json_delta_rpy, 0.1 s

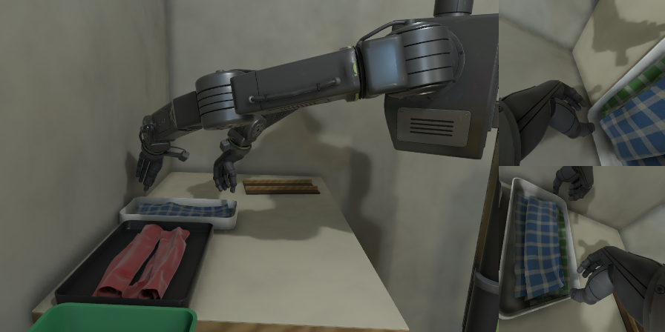R 536 66 80, -14 -2 -99, 97 -22 -13, 30, tips 12 18 104, 18 61 105, 3 61 105, -11 61 102, -23 63 92. L 723 179 81, 26 22 -94, -65 76 -1, 31, tips 12 -18 105, 18 -61 105, 3 -62 105, -11 -62 102, -23 -64 92. Base. Camera -33 826 373, 53 -81 -24, -83 -55 2

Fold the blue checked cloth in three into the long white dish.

{"right": {"position": {"x": -1.5, "y": -5.2, "z": 7.5}, "rotation": {"roll": 0.3, "pitch": -0.7, "yaw": 0.6}, "grip": 0.43, "thumb": {"thumb_x": 0.0, "thumb_y": -1.4, "thumb_z": 0.0}, "index": {"index_x": 0.0, "index_y": 1.5, "index_z": 0.0}, "middle": {"middle_x": 0.0, "middle_y": 1.4, "middle_z": 0.0}, "ring": {"ring_x": 0.0, "ring_y": 1.5, "ring_z": 0.0}, "little": {"little_x": 0.0, "little_y": 1.7, "little_z": 0.0}}, "left": {"position": {"x": -7.1, "y": -1.1, "z": 10.3}, "rotation": {"roll": -0.9, "pitch": 0.3, "yaw": 0.3}, "grip": 0.45, "thumb": {"thumb_x": 0.0, "thumb_y": 2.1, "thumb_z": 0.0}, "index": {"index_x": 0.0, "index_y": -1.5, "index_z": 0.0}, "middle": {"middle_x": 0.0, "middle_y": -1.4, "middle_z": 0.0}, "ring": {"ring_x": 0.0, "ring_y": -1.4, "ring_z": 0.0}, "little": {"little_x": 0.0, "little_y": -1.5, "little_z": 0.0}}}
